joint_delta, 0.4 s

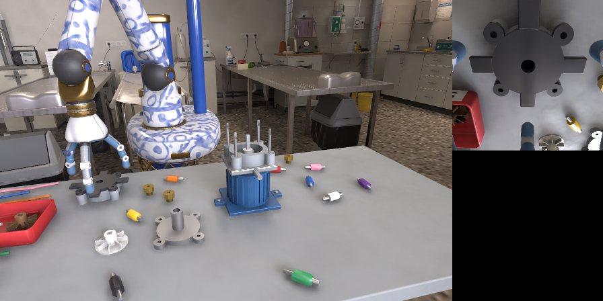R joints 42 22 14 123 -9 37 -80, 385 -180 864, -1 0 -100, 51 86 0, 135, tips 0 -75 147, 66 38 147, -66 38 147. Torso joints 494. Base. Camera 1085 -8 1160, -91 21 -36, 23 97 -3

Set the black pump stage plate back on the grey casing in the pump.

R489534488508484457515481t500513500i490494500m509495500 B500500500
